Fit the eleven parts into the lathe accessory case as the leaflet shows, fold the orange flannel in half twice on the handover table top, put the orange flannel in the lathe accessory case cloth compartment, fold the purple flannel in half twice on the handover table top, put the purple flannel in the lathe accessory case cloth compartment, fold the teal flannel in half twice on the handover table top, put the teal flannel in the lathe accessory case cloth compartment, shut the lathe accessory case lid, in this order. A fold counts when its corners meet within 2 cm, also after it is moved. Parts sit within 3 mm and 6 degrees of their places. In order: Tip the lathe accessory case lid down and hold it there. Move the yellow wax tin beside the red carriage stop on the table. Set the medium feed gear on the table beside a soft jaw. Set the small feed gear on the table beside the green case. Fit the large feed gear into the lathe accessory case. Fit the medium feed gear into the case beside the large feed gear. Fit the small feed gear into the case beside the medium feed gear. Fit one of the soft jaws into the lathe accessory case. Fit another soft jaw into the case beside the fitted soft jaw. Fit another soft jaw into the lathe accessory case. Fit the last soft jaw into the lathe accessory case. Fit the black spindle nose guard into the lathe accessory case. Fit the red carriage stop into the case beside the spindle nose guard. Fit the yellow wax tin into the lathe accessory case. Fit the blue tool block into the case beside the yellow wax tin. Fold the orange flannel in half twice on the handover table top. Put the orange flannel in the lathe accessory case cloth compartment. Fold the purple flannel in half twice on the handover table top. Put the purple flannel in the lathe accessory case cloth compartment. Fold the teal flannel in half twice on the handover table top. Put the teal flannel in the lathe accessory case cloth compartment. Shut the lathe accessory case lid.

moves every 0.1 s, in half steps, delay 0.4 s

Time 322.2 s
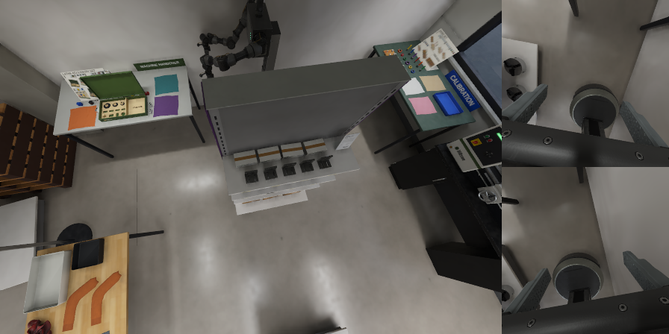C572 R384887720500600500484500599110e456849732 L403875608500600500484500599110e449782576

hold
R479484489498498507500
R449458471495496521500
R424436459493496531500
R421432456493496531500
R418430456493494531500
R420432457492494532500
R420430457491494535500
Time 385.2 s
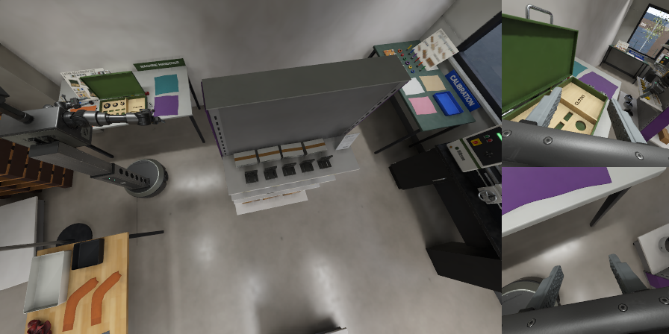C572 R275903498519594529598480500070e295797441 L109860532584517552555485418070e056858437

hold
hold
R499500499
hold
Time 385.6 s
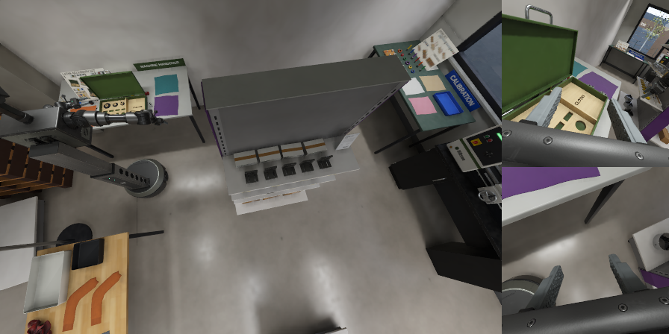C572 R280904497521594527598478500070e295795441 L109860532583517552555485418070e056858437

R497500500 L500500500
hold
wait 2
B504500502
B515500506
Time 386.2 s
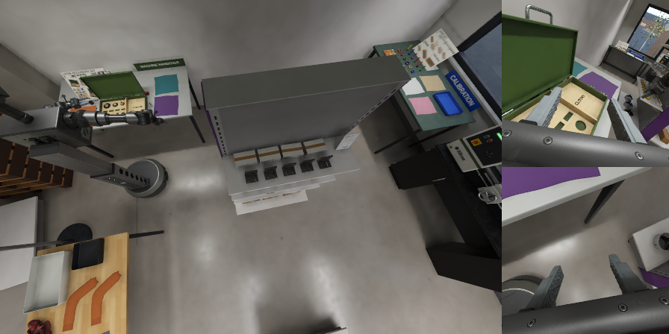C572 R279904497521594527598478500070e295795441 L110860532583517552555485418070e056858437

B529500512
B543501519
B553501524
L494506508 B562502526
B565502525
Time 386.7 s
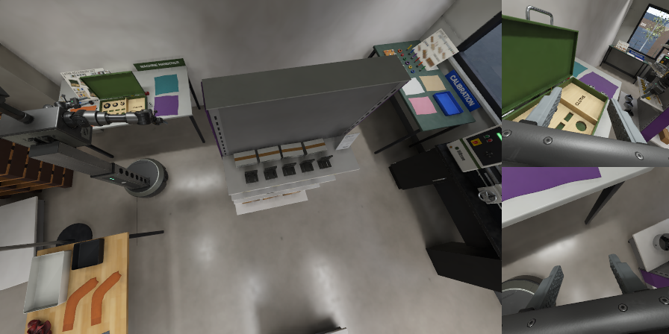C572 R279904498521594528598478500070e295795443 L109859533583517553555486418070e055858439

R499498499 B567502527
L500498497 B563502524
B558502522
B550501519
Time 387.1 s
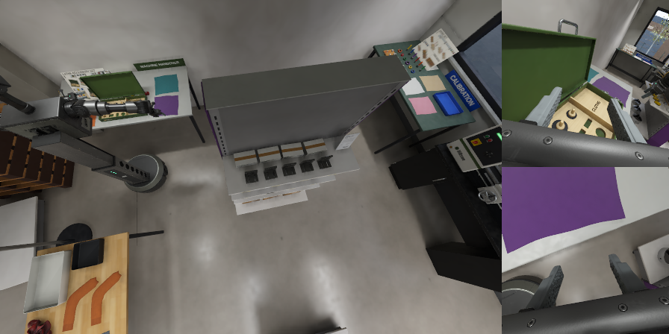C572 R268904526519594528597478506070e287795471 L096860552580518557559485421070e048858453

R502500496 B539501513
L503496494 B525501509
B511501504
L505494490
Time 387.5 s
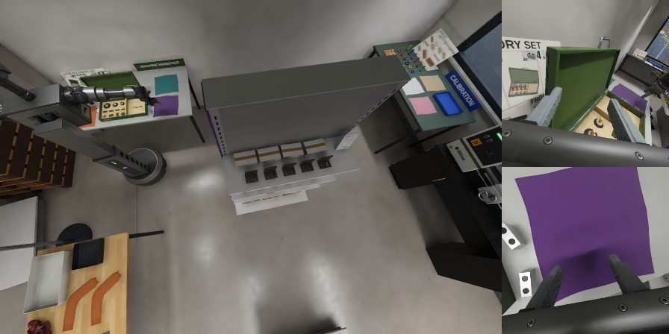C572 R251904560517594529597478513070e275795507 L078860573576518563565485426070e038858471

hold
hold
hold
hold
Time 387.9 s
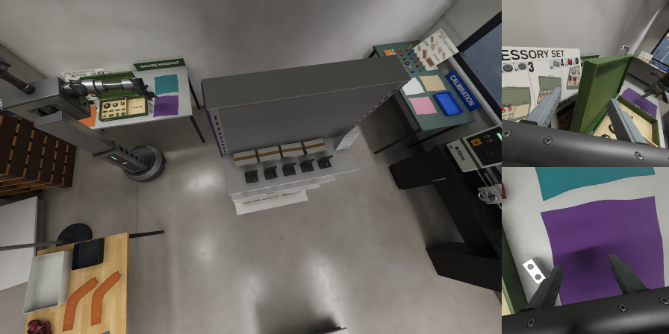C572 R243905576516594530596478516070e268795522 L070860583574518565567485428070e033858479

hold
hold
hold
L518504516500500500494 B500500500
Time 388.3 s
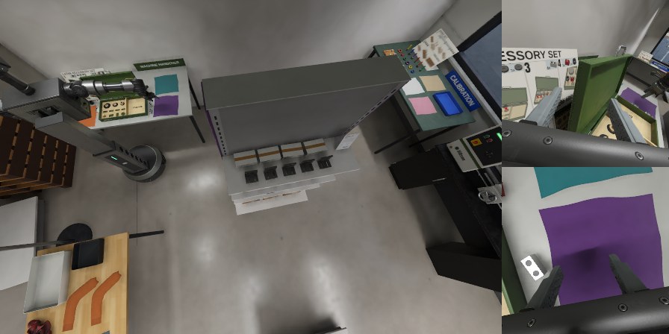C572 R244904574516594530596478516070e269795522 L071860582574517565567485427070e033858479

L532512538500498500489
L542514548
L538514541499498499495
L531508528
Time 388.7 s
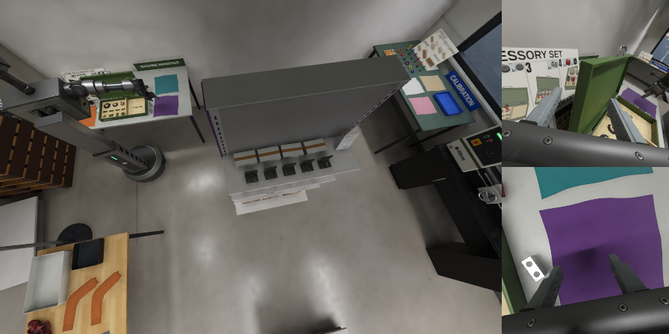C572 R244904574516594530596478516070e269795522 L071860582574517565567485427070e033858479

L523504519500500500496
L519504515
L516504515
L511504509
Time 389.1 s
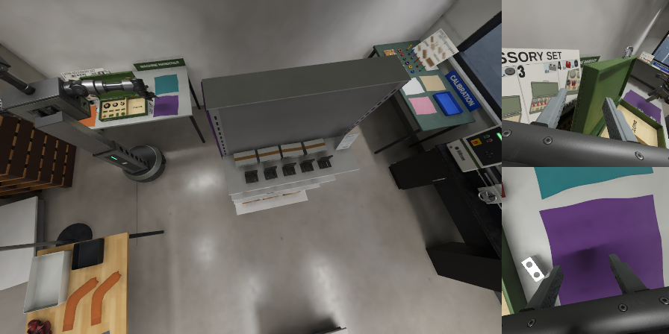C572 R244904574516594530596478516070e269795522 L078862590574517565568485428054e038857485

L504500504
hold
L499498499500500500491
hold
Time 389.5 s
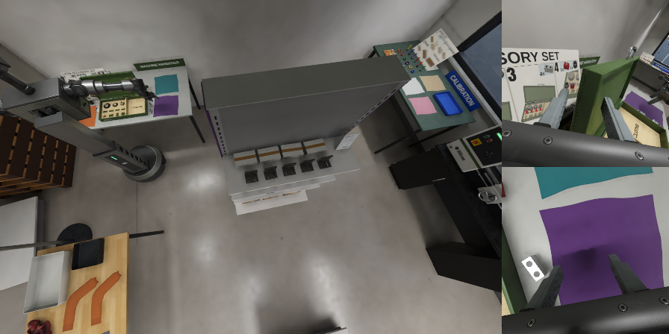C572 R244904574516594530596478516070e269795522 L083863594574517565568485428050e041856489

hold
hold
L500500500500500500491
L500500500
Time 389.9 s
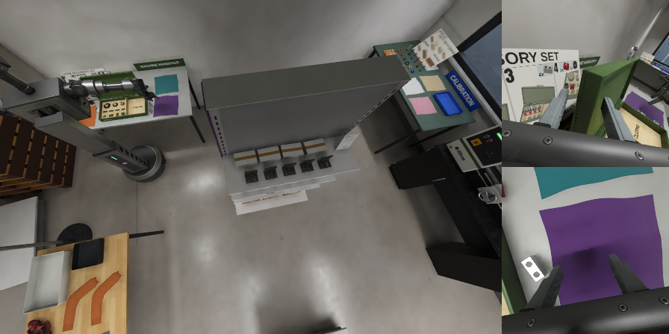C572 R244904574516594530596478516070e269795522 L083863594574517565568485428050e041856489

hold
hold
L500498492504500504500
L504494483507502507500
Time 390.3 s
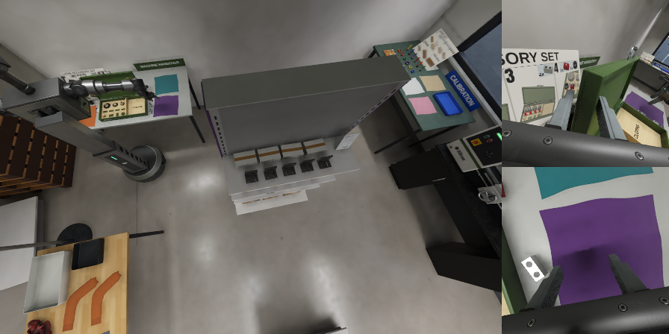C572 R244904574516594530596478516070e269795522 L083863595574517565568485428032e041856489

L507494475511502509500
L507492469514504512500
L509494465515504513500
L509494462516504515500
L510496461516506515500
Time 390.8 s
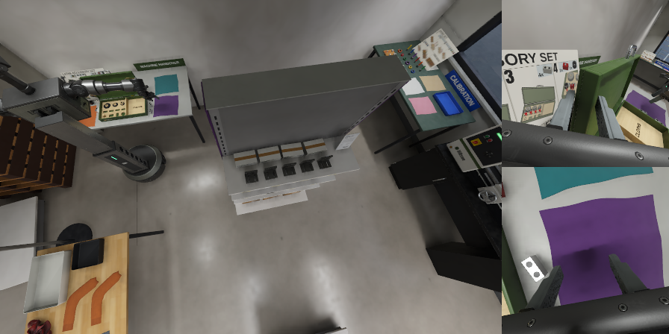C572 R244904574516594530596478516070e269795522 L083863593573518566568488427033e041856487

L512498459518506516500
L512500459519506515500
L512500457519504515500
L510502458518504516500e507514461
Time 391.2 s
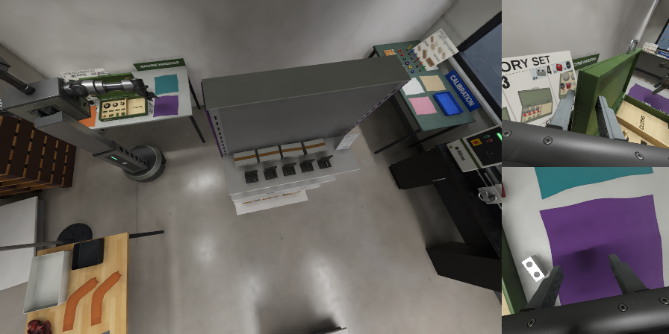C572 R244904574516594530596478516070e269795522 L084862587573518566567502426033e041859481

L510502458518506516500e507514463
L510504461516506515500e503512465
L510506464515504513500
L507508466515504513500
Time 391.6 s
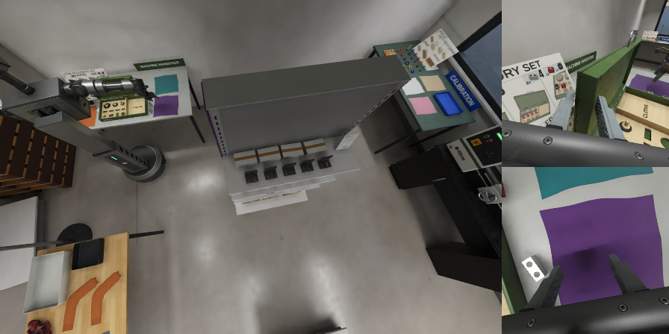C572 R244904574516594530596478516070e269795522 L086861579573517566563518425033e040862474

L507508469514504512500
L505506473512502510500
L504506478510502507500
hold
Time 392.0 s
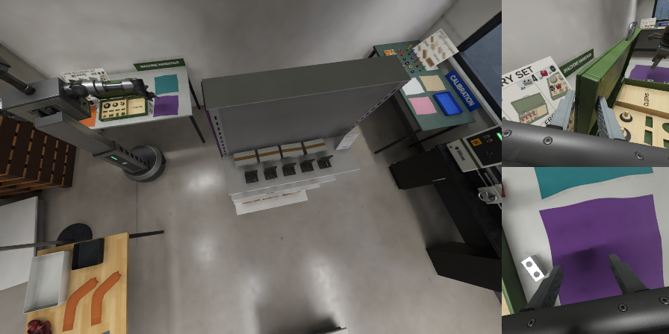C572 R244904574516594530596478516070e269795522 L088862572574518565559532426032e041865466

hold
L500500500
hold
L500500497501500501500
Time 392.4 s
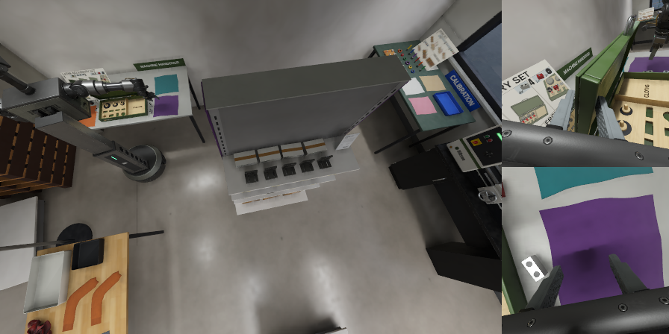C572 R244904574516594530596478516070e269795522 L089864565573517566554544428032e041866460

L502504490504502504500
L502508482508502506500
L504512475511502509500
L507514469514504512500
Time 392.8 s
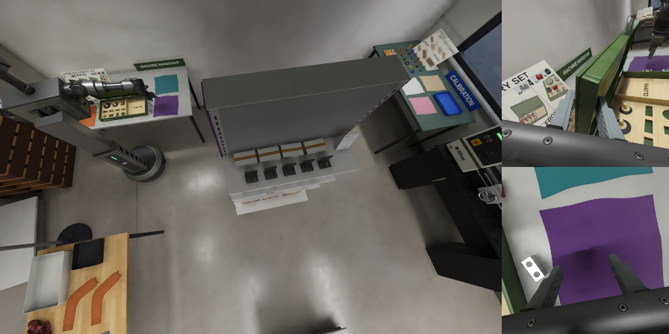C572 R244904574516594530596478516070e269795522 L089864565574517565553545428032e041866460

L509516465515504513500
L507518463516504515500
L506520462516504515500
L506522462516504515500
